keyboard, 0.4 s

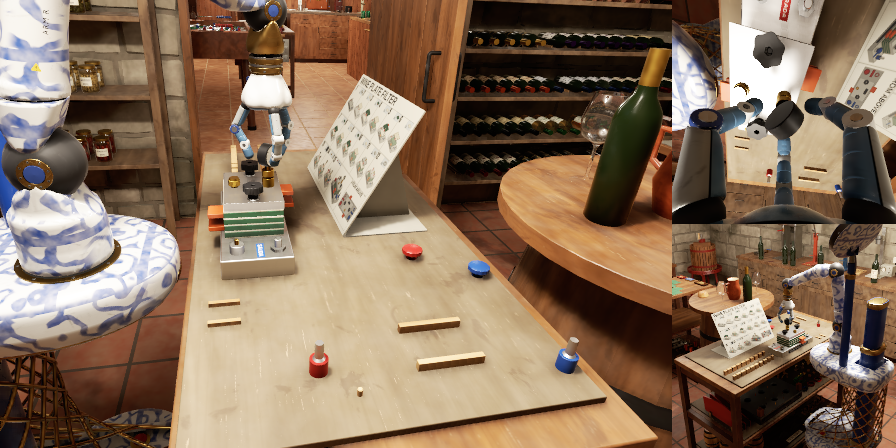R -119 287 860, 0 100 1, 100 0 -8, 55, tips 0 -35 147, 30 18 147, -31 18 146. Base. Camera 479, 2 45 89, 100 -4 0

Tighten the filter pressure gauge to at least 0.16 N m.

> d1 s1 q48
